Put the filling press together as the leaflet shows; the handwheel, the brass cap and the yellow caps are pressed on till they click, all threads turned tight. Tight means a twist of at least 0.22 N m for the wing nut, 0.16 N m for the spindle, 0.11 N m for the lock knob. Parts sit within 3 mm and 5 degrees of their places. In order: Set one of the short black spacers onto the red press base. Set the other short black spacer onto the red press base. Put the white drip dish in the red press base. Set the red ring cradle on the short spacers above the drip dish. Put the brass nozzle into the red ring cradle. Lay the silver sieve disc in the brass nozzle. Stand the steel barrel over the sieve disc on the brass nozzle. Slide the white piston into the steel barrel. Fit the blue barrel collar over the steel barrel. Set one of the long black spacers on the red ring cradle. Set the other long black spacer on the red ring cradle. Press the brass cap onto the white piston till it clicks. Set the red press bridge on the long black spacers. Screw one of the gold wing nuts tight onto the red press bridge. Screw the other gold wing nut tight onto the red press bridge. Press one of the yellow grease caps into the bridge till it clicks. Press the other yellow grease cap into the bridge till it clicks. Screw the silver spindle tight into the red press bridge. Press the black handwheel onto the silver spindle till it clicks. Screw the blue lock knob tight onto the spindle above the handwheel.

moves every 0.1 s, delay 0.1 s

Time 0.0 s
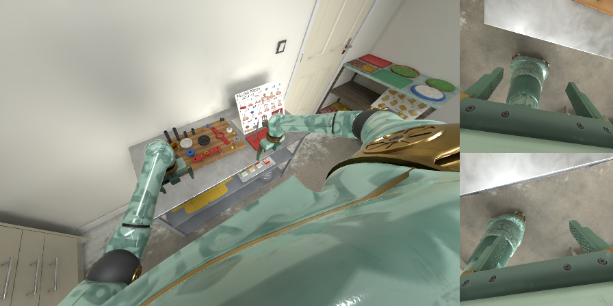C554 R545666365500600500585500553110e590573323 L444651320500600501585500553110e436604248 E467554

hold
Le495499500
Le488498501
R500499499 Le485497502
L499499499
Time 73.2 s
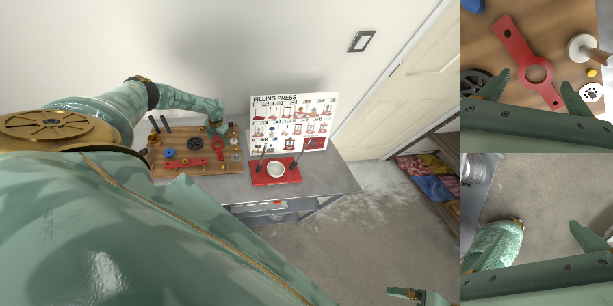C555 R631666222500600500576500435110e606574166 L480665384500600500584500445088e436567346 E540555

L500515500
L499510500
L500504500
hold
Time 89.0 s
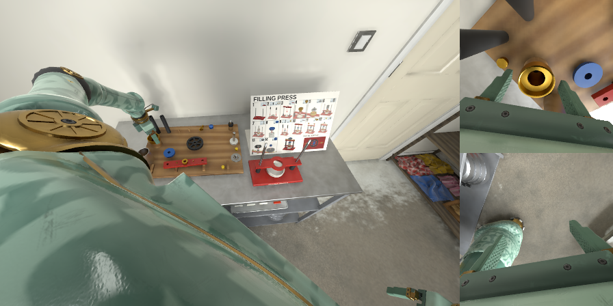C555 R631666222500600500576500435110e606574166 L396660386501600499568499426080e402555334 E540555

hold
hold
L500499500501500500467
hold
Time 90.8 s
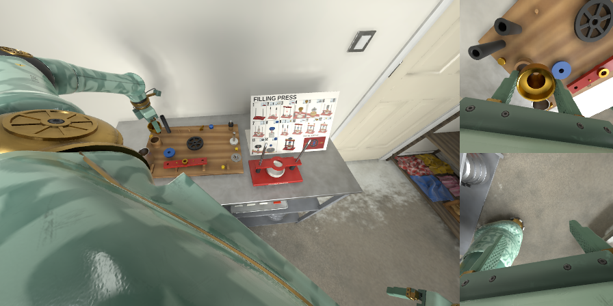C555 R632666222500600499576500435110e606574166 L412636386500600500568500426060e393542328 E540555

L553496501
L554497501
L554497500e519506517
L554496500
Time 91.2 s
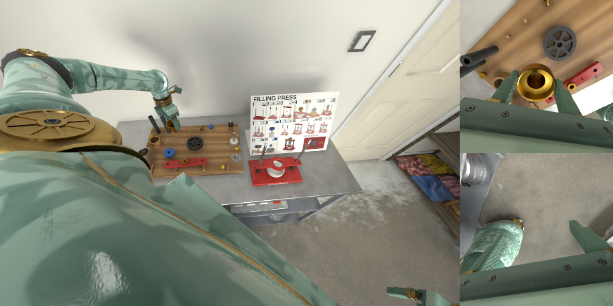C555 R631666222500600499576500435110e606574166 L436635386500600500568500427060e400546335 E540555

L554495501
L553497500499499499500
L554496500
L554496498
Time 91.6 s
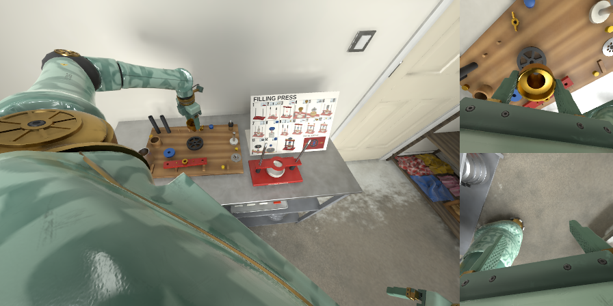C555 R631666222500600499576500435110e606574166 L459634386500600499569499427060e412549342 E540555

L553496494
L552496490
L551496485
L549496480
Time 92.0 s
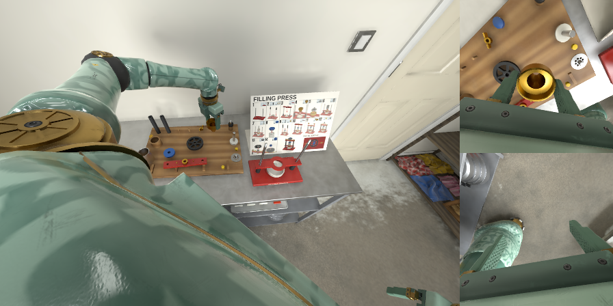C555 R631666222500600499576500435110e606574166 L483632383500600500569499428060e426552348 E540555

L548496476e532500509
L547496474500499500500
L546496473
L546496473
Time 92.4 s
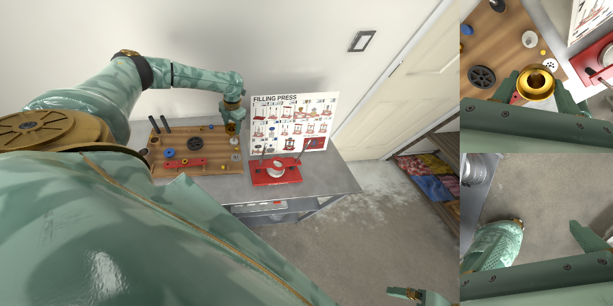C555 R631666222500600499576500435110e606574166 L506631371500600500570500428060e440552351 E540555

L546496473
L545496473
L546495473
L546496473
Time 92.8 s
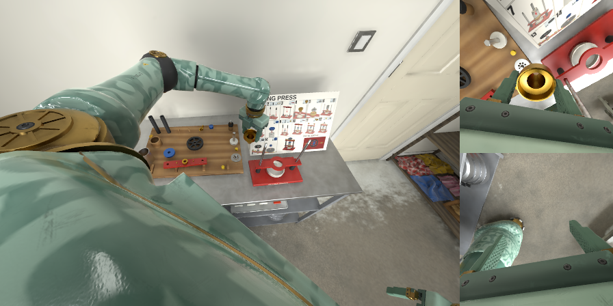C555 R631666222500600499576500435110e606574166 L524629360500600500570500428060e457553351 E540555

L547498472
L545501473
L541510476500499499500
L533520480
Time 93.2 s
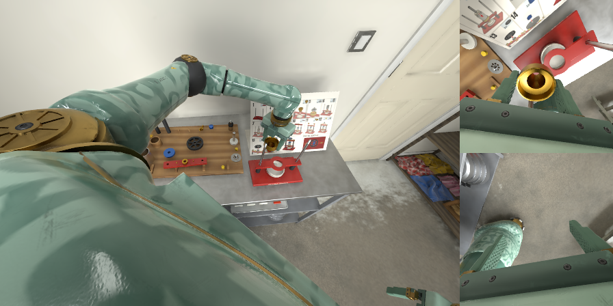C555 R631666222500600499576500435110e605574166 L544630348500600500570500428060e476556346 E540555

L520523488
L508521495
L501512499
hold
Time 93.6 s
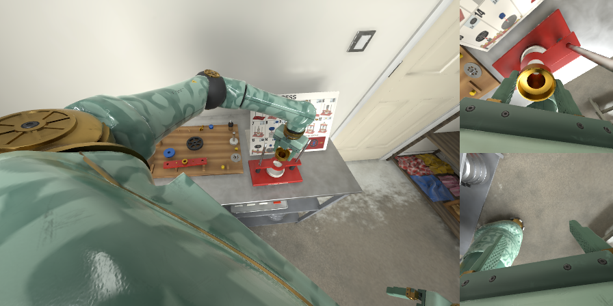C555 R631666222500600499576500435110e605574166 L552639344501600499570499429060e482561342 E540555

hold
hold
L499499500500500501500
L499501500501500501500
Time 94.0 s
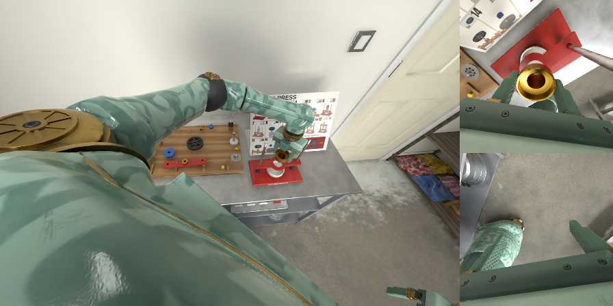C555 R631666222500600499576500435110e606574166 L552639344501600500570499429060e483561342 E540555

L499503500
L498504499501500500500
L498504499
L499504499
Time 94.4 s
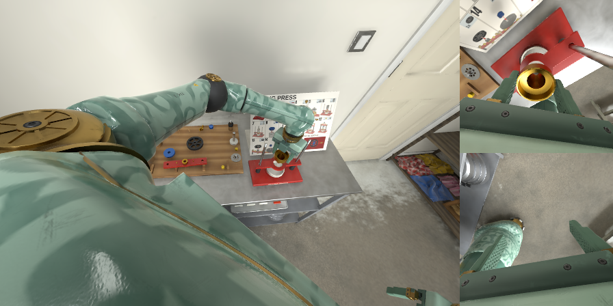C555 R631666222500600499576500435110e606574166 L551642344500600501570501429060e483562341 E540555

L500504499
L500504500
L500504500
L500504499
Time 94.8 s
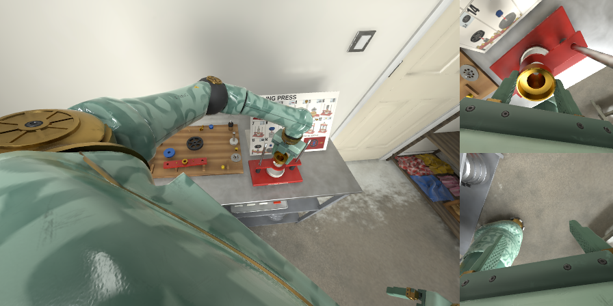C555 R631666222500600499576500435110e606574166 L551644343500600501570501429060e483564341 E540555

L499504499
L499504500
L499505500
L500505500
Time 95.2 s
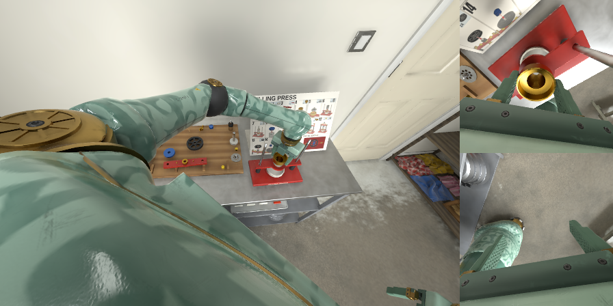C555 R631666222500600500576500435110e606574166 L551646343500600501570501429060e483565340 E540555

L500504500e503499499
L500504500
L499504500
L499504499
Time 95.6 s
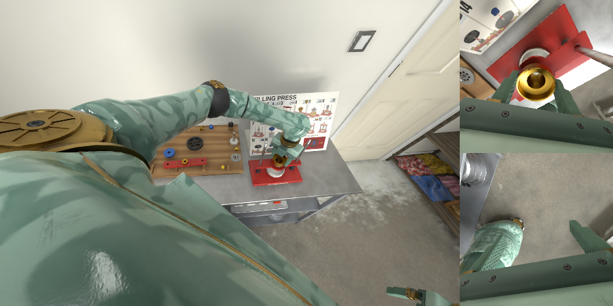C555 R631666222500600500576500435110e605574166 L551648343500600501570501429060e484565340 E540555

L500504500
L500504500
L500504500
L499505500
